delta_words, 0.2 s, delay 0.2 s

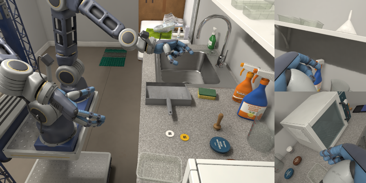R -117 359 414, 81 32 48, 36 37 -86, 81, tips 13 -10 103, 18 89 104, 3 90 105, -11 90 102. L 168 331 637, 63 40 -66, -77 23 -60, 44, tips 13 -1 101, 13 -79 105, 5 -36 62, -8 -34 55. Camera 702, 0 61 80, 100 0 0

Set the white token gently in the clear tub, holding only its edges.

R right 0 tipaway 0 L right 24 down 90 near 42 tipaway 5 ccw 3 tipleft 7 close 8t500493497i500508496m500500501r500500501
